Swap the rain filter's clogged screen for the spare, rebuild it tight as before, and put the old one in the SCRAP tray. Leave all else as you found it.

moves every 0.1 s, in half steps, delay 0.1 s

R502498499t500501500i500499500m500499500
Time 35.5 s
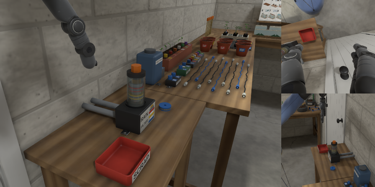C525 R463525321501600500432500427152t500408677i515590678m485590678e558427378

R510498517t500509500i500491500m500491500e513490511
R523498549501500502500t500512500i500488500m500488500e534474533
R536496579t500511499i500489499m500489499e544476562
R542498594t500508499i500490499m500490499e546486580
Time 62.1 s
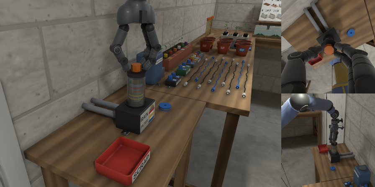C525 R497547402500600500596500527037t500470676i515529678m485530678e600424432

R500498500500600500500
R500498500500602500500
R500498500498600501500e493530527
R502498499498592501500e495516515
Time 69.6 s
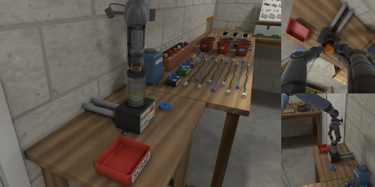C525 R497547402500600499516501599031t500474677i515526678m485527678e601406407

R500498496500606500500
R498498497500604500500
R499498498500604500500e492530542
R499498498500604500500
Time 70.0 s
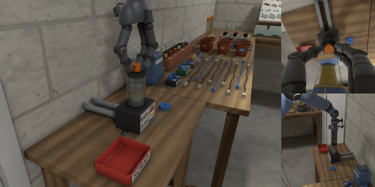C525 R497547402500600500587500550038t500469677i515529678m485530679e601412417

R499498498498602501500e493530539
R499498498498600501500
R499498498500600500500
R499498498500600500500e492532533
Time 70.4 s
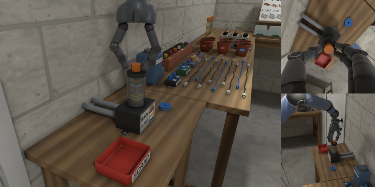C525 R497547402499600500599501486038t500469677i515529678m485530679e601418426

R500498500500600500500
R502498499500600500500e493530532
R502498499497600499500
R501498497497602499500e492532530
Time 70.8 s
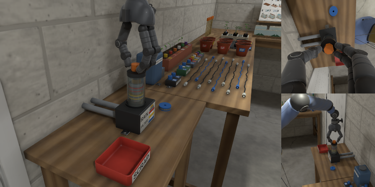C525 R497547403500600500562500421038t500469677i515529678m485530679e600425433

R502498499500600500500
R501498497500600500500
R502498496500600500500e492532526
R502498496500600500500
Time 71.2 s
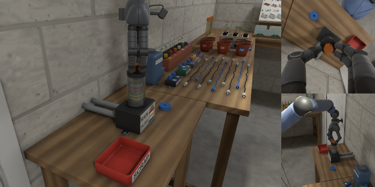C525 R497547403500600500491500400038t500469677i515529678m485530679e599431439

R502498496498600501500e493528523
R502498496498598501500
R502498496499596498500
R501498497499596498500e491528517
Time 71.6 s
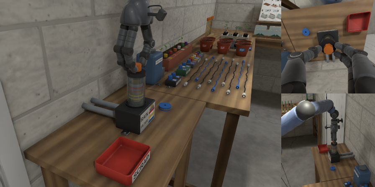C525 R498547403500600500426500433038t500469677i515529678m485530679e598437444

R500498496500596500500
R501498495500596500500e496524516
R501498495498596501500
R502498496500574500500
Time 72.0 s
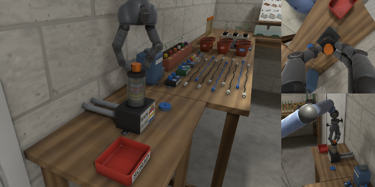C525 R498547403500600500400500506038t500469677i515529678m485530679e597442447

R501498497500536500500
hold
hold
R500498496500498500500t500504500i500496500m500495500e500490493
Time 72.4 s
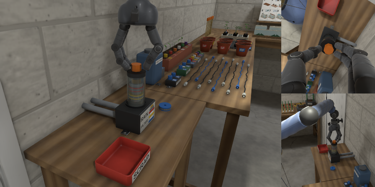C525 R498547403500600500401500515038t500469677i515529678m485530679e597443448

R500498496500494500500t500512500i500488500m500487500e504482488
R501496497500488500500t500512500i500488500m500487500e504486491
R501496497500476500500t500511500i500488500m500488500
R500498500500448500500t500503498i500500499m500497498
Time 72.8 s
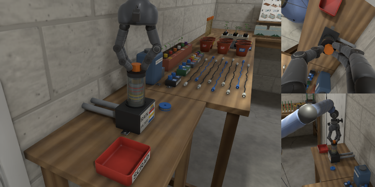C525 R498546402500600500400500500022t500476678i515520679m485522680e597440445

R500500500502420499500t500508496i500497497m500494496e503484489
R499500498503406501500t500512494i500494496m500491495
R499496498503402501500e503476482
R497496499502402499500t500514495i500492498m500489497
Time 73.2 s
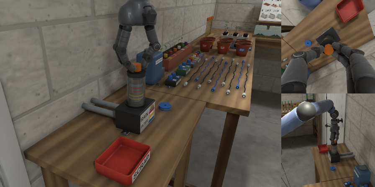C525 R498547403500600500424500436022t500477676i515520677m485522678e598435442

R496496498500404500500m500488496e504476479
R496496498500404500500
R496496498503400501500
R495496496503400501500e502472476
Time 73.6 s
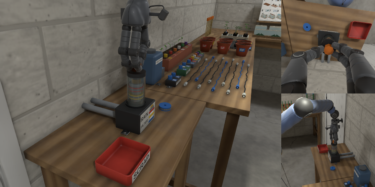C525 R498547403500600500478500403021t500477677i515520678m485521678e599430438

R495496496500400500500
R497496495500398500500e501472471
R496496493503398501500
R496496493503400501500
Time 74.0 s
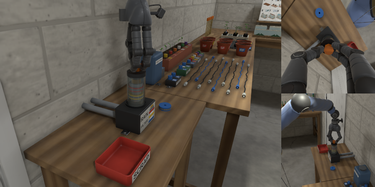C525 R497547403500600500559500419021t500477677i515520678m485521678e600423431

R496496493500400500500e501476471
R498496492500398500500e501472467
R498496492501398502500e501474467
R498496489501400502500e501474467
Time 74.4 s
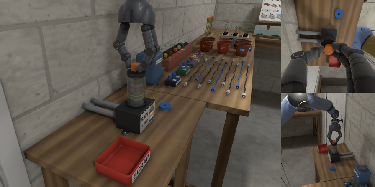C525 R497547403500600500596500472021t500477677i515520678m485521678e600417424

R499498491501400502500e500476465
R500498493500396500500
R502498492502394499500
R502498492502394499500
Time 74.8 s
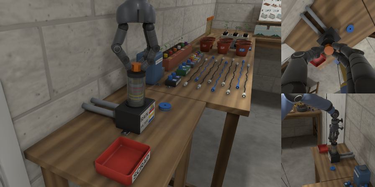C525 R497547402500600500588500547021t500478676i515520678m485522678e601411415

R502496492500394500500e499476459
R503498493500394500500
R503498493500394500500
R504496495500396500500e496480454
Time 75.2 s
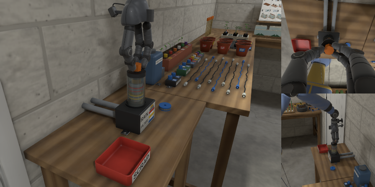C525 R497547402500600500518500598021t500478676i515521678m485522678e601405405

R504496495500396500500
R504496495502394499500
R502496496502394499500
R503496498500422500500
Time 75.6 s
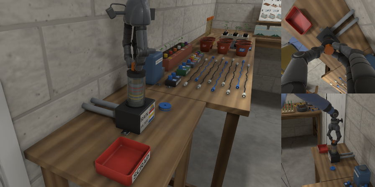C525 R498546402500600500451500587021t500478676i515521678m485522678e600400394

R502496499500466500500
hold
R501498497500500500500t500511496i500493498m500489497
Rt500509497i500494498m500491497
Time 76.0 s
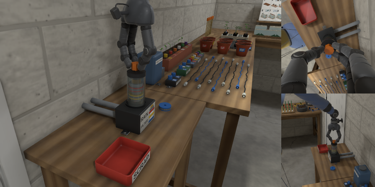C525 R498546402500600500438500578021t500478676i515521678m485522678e600400392

hold
R500490496t500508497i500495498
R500480496e505500509
R482474485500524500500m500492497e499520549
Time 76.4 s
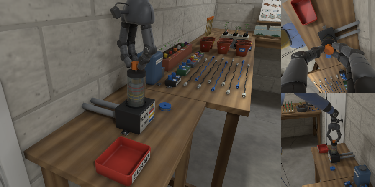C525 R498544402500600500438500578022t500478676i515521678m485522678e601399392

R455474471500564500500m500492498e478552592
R434490463498588501500e449564579
R422508456498598501500e428562539
R423526448500600500500t500510497i500494498m500490497
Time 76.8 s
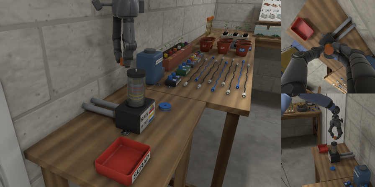C525 R485542395500600499492501600022t500478676i515521678m485522679e593410406

R429542452500598500500
R442560462500598500500
R456576473498600501500
R467584480499600503500
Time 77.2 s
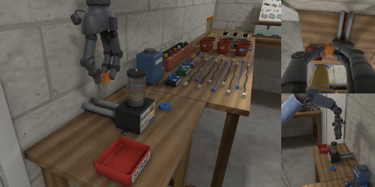C525 R472555387500600500562500579021t500478677i515521678m485522679e576427412

R476588484501598502500
R485590486501598502500e449588540
R489594490500600500500e455592541
R493592492498598501500e460594542
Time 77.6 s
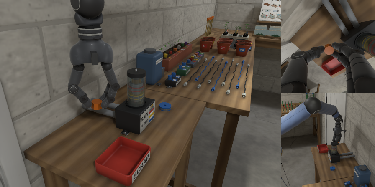C525 R468575385500600500599500516021t500478677i515521678m485522679e565446421

R495590496499594503500e466594541
R499576498501570502500
R501558497500532500500
R500532496
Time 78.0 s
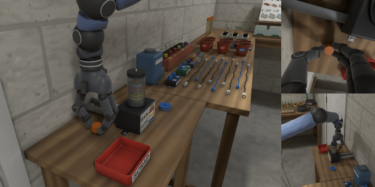C525 R468594384500600500594500466021t500478677i515521678m485522679e560461427

R501512497
hold
hold
hold
